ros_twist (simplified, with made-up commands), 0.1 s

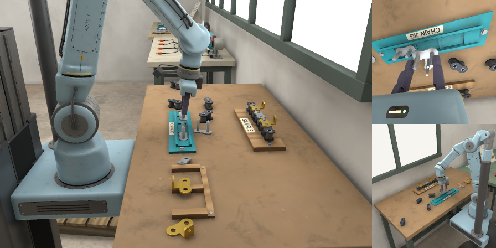R 352 115 81, -14 4 -99, 0 100 4, 40. Camera 316 -816 422, 4 92 -40, 100 -5 0

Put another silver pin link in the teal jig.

twist: {linear: {x: 0.001, y: 0.009, z: -0.057}, angular: {x: 0.00, y: 0.00, z: 0.00}}
gripper: {position: 0.031}
